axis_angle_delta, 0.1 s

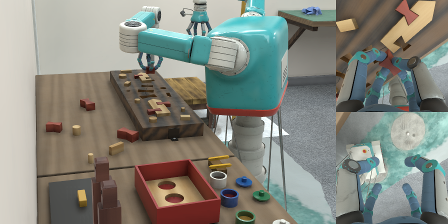R 342 -382 181, -1 -1 -100, -79 -61 2, 60, tips 0 -36 123, 36 0 123, 0 37 123, -37 0 124. L 447 -31 111, 0 1 -100, 58 -82 -1, 5, tips 0 7 122, 21 0 122, 0 -11 122, -21 0 122. Base. Camera -214 1623 599, 31 -88 -36, -94 -34 3

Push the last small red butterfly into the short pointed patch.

right position: 0.0 0.0 0.0; gripper: 6.0; thumb: 0.0 0.0 0.0; index: 0.1 0.0 0.1; middle: 0.0 0.0 0.0; ring: 0.0 0.0 0.0
left position: 1.0 -2.0 -0.1; rotation: -0.62 -0.29 -0.73 0.7; gripper: 0.0; thumb: 0.0 -2.8 -2.3; index: -4.0 0.2 -3.2; middle: 0.0 3.9 -3.9; ring: 4.2 0.2 -3.7
base: 0.0 0.0 0.0
